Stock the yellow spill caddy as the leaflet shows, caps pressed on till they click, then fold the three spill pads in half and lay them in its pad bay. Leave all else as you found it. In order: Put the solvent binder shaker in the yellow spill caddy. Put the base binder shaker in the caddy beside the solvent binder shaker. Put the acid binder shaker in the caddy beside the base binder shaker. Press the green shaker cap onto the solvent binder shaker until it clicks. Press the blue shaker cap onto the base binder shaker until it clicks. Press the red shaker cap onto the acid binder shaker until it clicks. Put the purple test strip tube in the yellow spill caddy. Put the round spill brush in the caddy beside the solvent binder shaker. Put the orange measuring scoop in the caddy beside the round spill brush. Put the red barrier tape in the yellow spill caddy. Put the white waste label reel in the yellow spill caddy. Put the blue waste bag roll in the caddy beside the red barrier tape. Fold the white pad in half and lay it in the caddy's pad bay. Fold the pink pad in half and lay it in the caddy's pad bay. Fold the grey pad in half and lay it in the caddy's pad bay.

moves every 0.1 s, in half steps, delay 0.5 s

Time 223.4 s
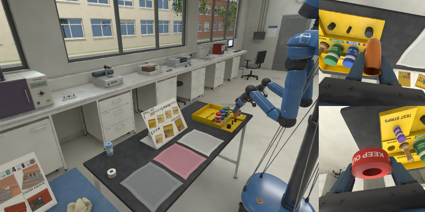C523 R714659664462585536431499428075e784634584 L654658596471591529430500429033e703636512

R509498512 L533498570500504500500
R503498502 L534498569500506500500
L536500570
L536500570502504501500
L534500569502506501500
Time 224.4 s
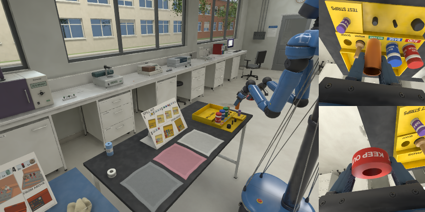C523 R722659675463585538428500430075e778635585 L673658635473591531424499435033e697634541

L494514573
L492520569
L485536554
L480552535
L483566518
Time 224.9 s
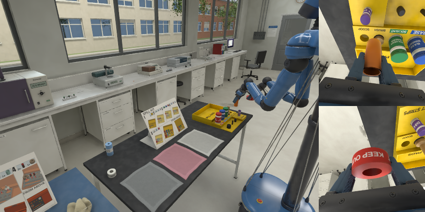C523 R722659675463585538428500430075e778635585 L678660656474591531423500437033e697628558

L490570506
L496560500
L499544497
L501522498
hold
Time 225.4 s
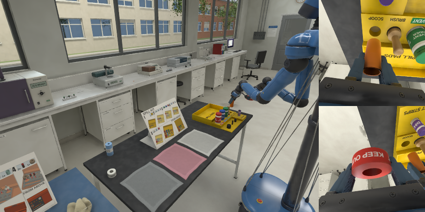C523 R722660675463585538429500430075e778635585 L674670671474591531423500437033e695620572

hold
L499500497
hold
hold
hold
